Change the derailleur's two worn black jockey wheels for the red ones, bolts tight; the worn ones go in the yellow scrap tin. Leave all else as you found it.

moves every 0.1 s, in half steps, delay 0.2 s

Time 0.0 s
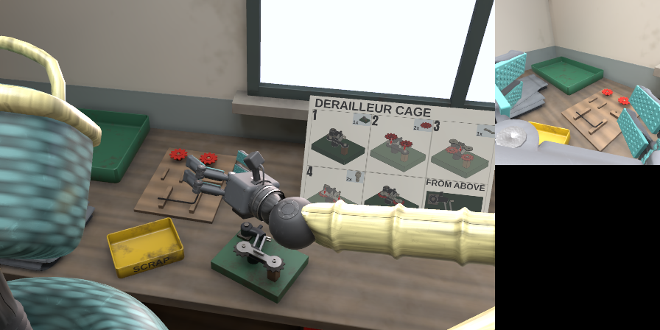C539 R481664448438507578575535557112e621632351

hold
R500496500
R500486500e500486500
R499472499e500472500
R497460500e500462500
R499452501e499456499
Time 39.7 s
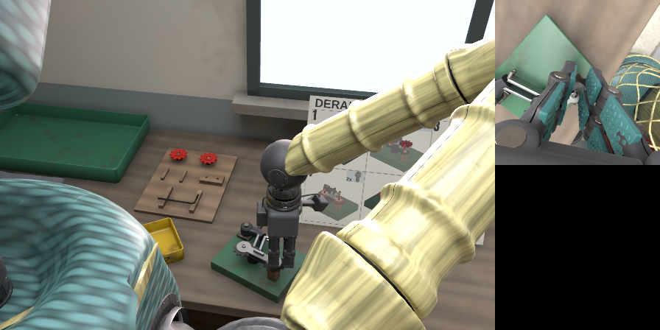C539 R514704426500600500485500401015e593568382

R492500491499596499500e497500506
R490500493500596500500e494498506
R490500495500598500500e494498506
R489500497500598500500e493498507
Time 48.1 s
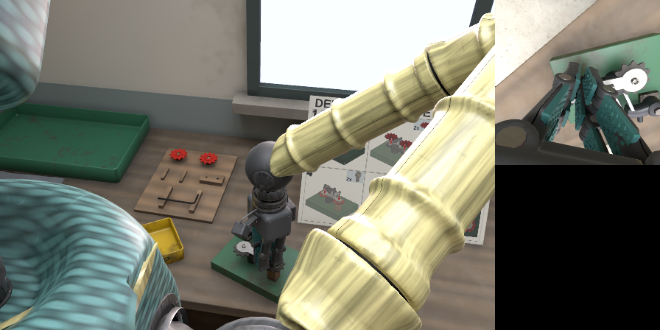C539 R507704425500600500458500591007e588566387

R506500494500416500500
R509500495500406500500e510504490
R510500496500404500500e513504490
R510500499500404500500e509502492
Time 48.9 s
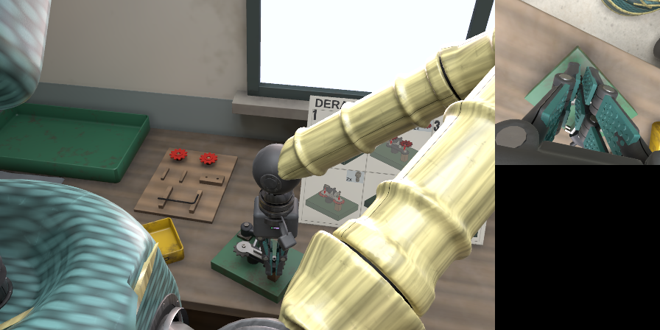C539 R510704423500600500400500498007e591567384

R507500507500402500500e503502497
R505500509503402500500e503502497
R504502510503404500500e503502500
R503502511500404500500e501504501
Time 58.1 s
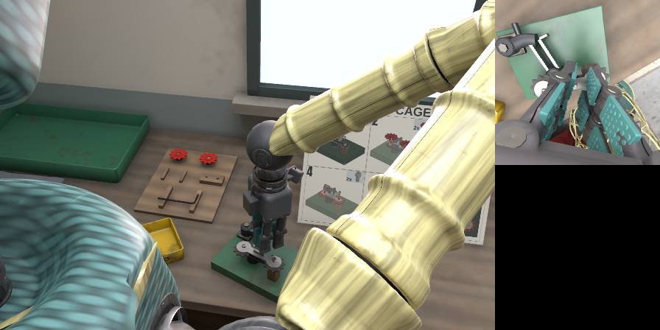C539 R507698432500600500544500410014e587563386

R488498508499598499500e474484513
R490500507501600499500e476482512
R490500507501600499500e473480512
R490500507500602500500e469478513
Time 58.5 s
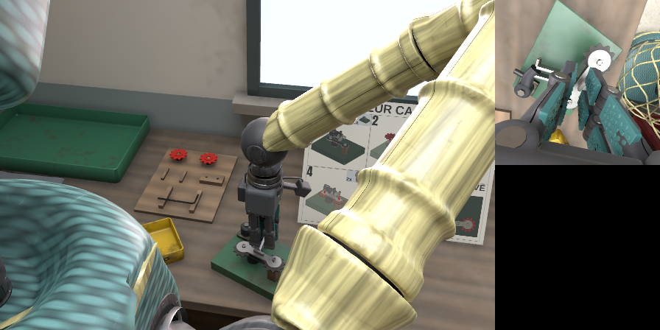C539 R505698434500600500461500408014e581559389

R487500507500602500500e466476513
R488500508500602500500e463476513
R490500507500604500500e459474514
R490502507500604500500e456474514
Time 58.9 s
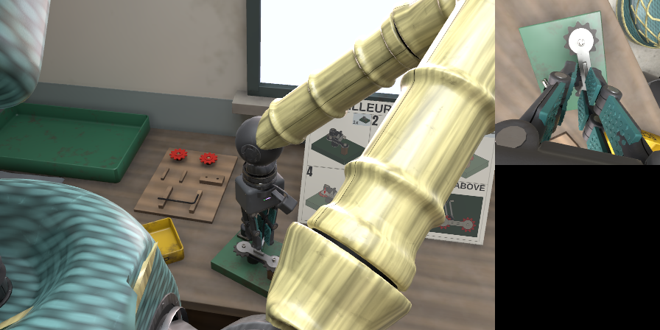C539 R502698435500600500408500462014e574554392

R488504508500604500500e451474516
R488504508500604500500e444472517
R488506508500598500500e442472517
R490510504500592500500e440478518
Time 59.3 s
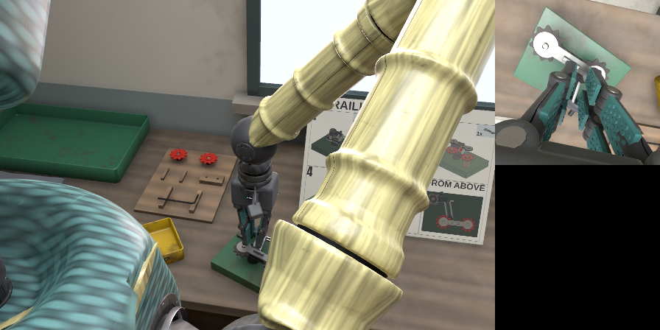C539 R500699437500600500408500540014e565549395

R493512504500576500500e449482516
R497512503501552499500e461490515
R499514501501528499500e476498512
R500518500500512500500e483506514
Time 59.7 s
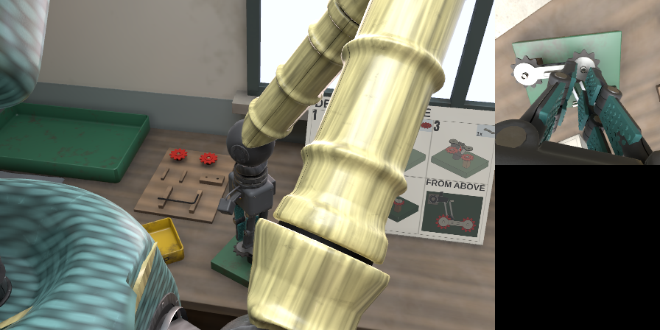C539 R498702438500600500450500586014e552543399

R500516500
R500508500
R499502499500498500486
hold
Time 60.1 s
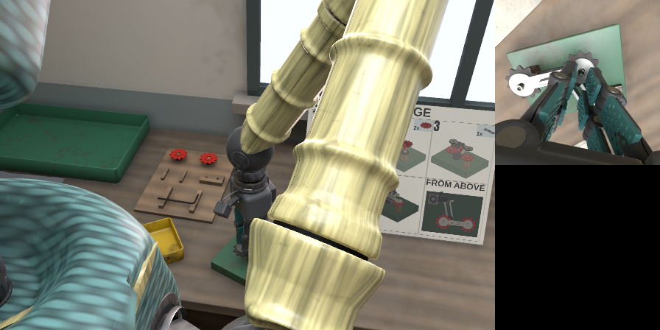C539 R498705438500600500458500591014e548544402

hold
hold
R499502501500482500500
R496502504500450500500e530520499
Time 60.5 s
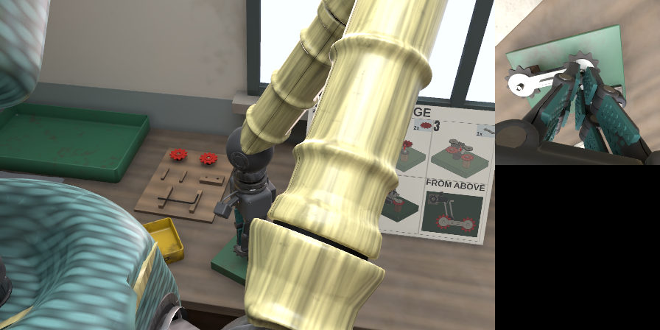C539 R498705438500600500457500590007e548544402

R493502507500420500500
R490502507500404500500e548536501
R489502505500396500500e548538501
R487502501500392503500e542536501
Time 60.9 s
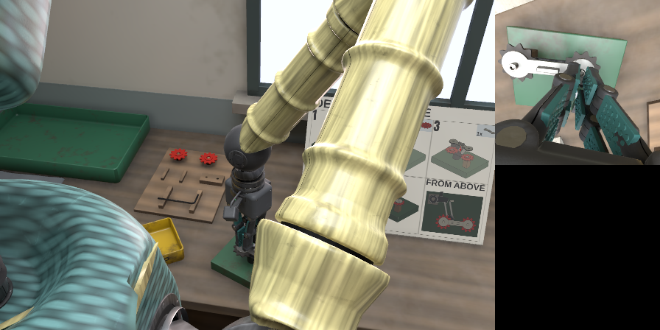C539 R497705440500600500423500564007e553548402

R487502498500392503500e537532501
R489502497500394500500e530532502
R489502494500394500500e528530501
R492502491499392501500e527528499
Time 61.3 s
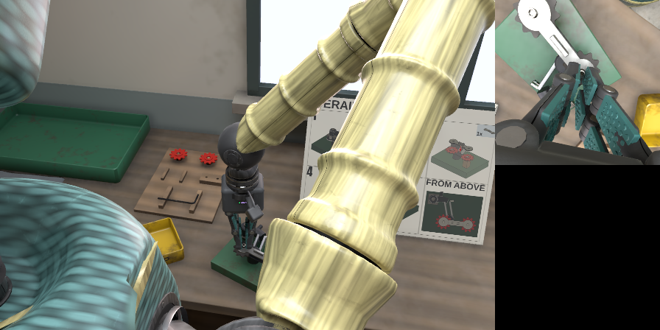C539 R495705441500600500400500498007e561555402

R493502490499392501500e526526498
R496502487499392501500e523524498
R499502487500392500500e520520498
R502502487499394499500e520520498
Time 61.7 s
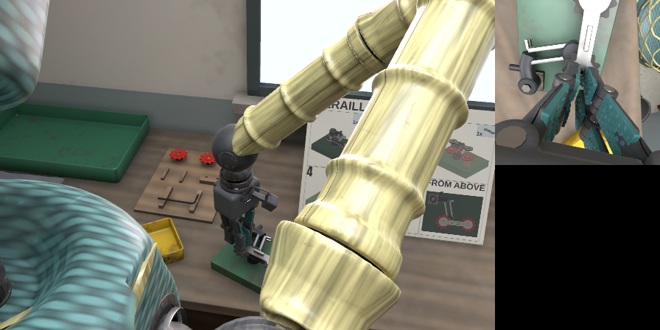C539 R492705439500600501440500420007e566560402

R502502487499394499500e521520496
R505502487500394500500e520516495
R507502490500396500500e519514493
R509504492499396499500e519514493
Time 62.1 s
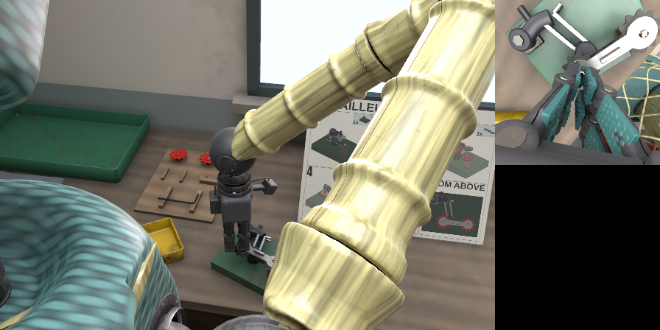C539 R491705436500600500517500401006e571564402

R510504493499396499500e520512492
R511504495499398501500e520512492
R513504496499404501500e519510491
R511504497500414500500e514510492
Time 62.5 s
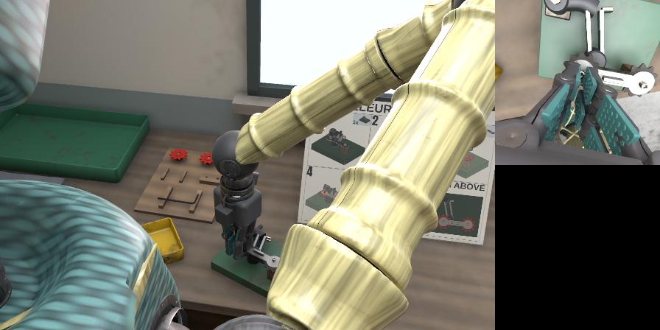C539 R493705434500600500582500443006e575566400

R508504500499444499500e509508497
R504504502499476499500
hold
hold
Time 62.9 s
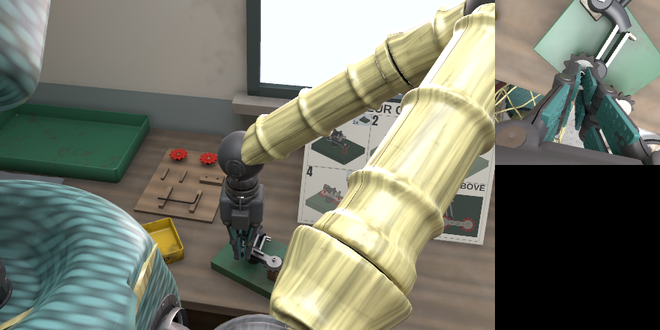C539 R495705433500600500599500489006e578568398

R500500500
hold
hold
hold
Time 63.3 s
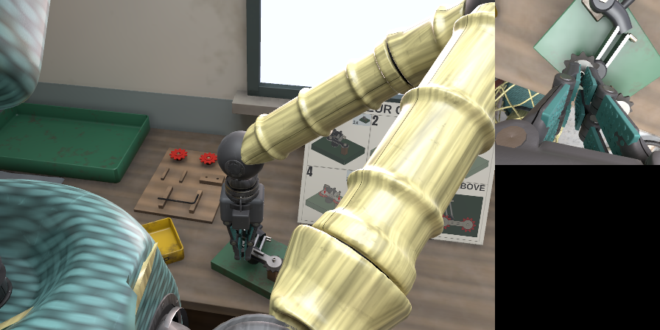C539 R495705433500600500600500492006e578568398

R500500500500500500510
R500500500500500500508
hold
hold
R499500501500506500500
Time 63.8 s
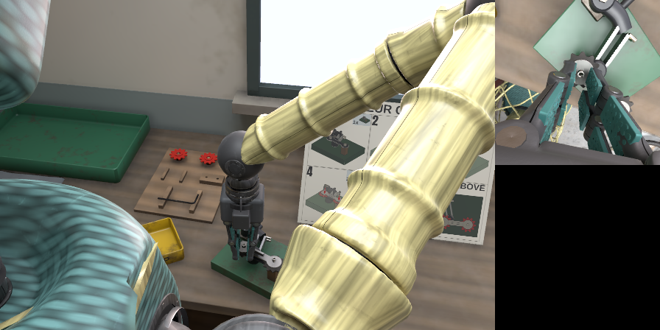C539 R495705433500600500600500492015e578568398

R496500501500534500500
R491498503501566499500e489492505
R491498505501586499500e486494508
R490500507500596500500e484492509
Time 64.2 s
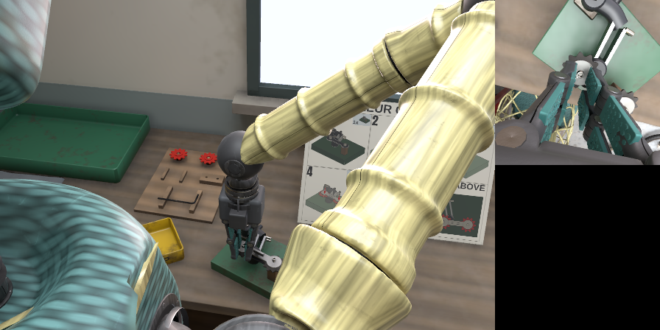C539 R494705433500600500597500474015e577567399

R491500508500600500500e481490509
R493500510500602500500e480488508
R494500511500602500500e481488507
R497500511500604500500e481488507
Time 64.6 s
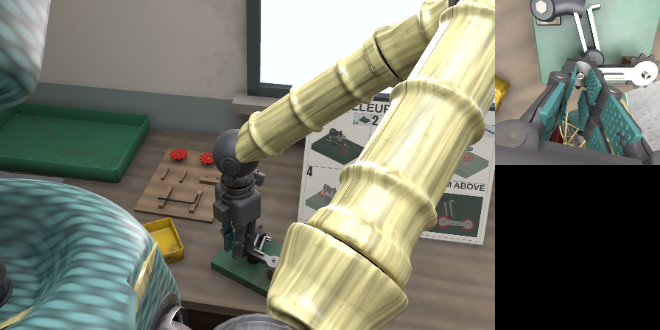C539 R492705435500600500554500416015e574566401

R500500511500606500500e480484505
R500498511500606500500e482486504
R503498511499606499500e483486502
R507500510501606499500e480482502
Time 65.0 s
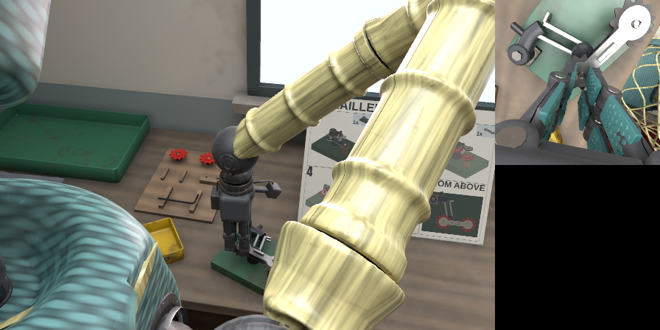C539 R492705437500600500477500403015e570563402

R508500509501604499500e482480501
R511500506500604500500e480478499
R511500506500606500500e477476499
R511498503500606500500e475474499
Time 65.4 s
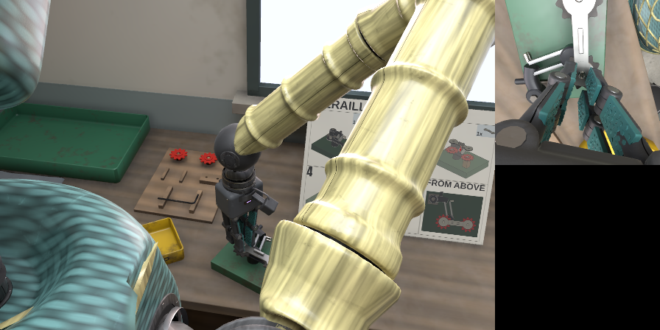C539 R493705439500600500419500441015e566559402

R513498499500606500500e470470498
R513498496500606500500e465468498
R510498493500604500500e460468499
R509500492499602499500e456468500
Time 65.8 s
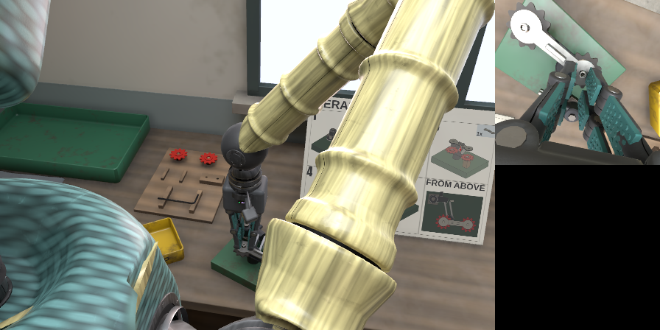C539 R496705440500600500402500519015e560553402

R507500493499592499500e453470503
R504502493500574500485e458474502
R503500497501540499500e476486501
hold
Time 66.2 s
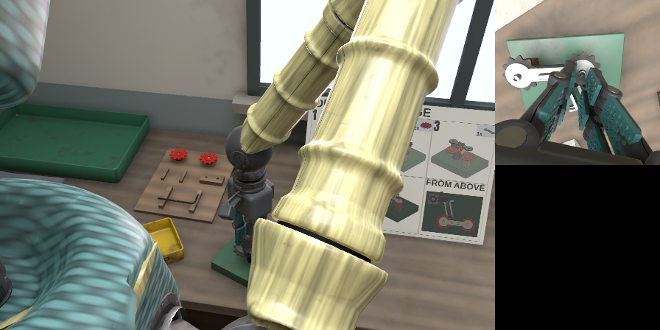C539 R498705439500600500448500585015e551546402

R500500500500500500500
R500500500500488500500
R497500503500458500500
R494500506500428500500e541528500
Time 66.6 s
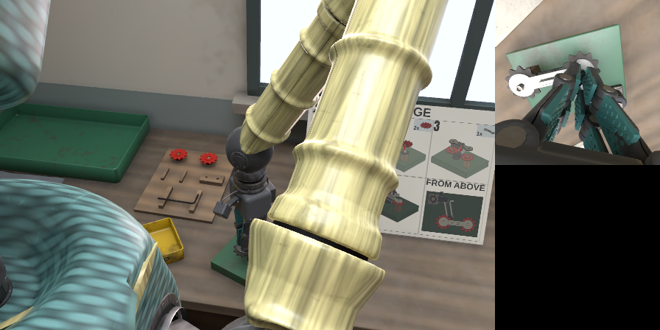C539 R498705438500600500457500590006e548544402

R491500505499406501500e552536500
R489500505499396501500e550538500
R489500503500392500500e545538501
R489502500501392501500e540534501
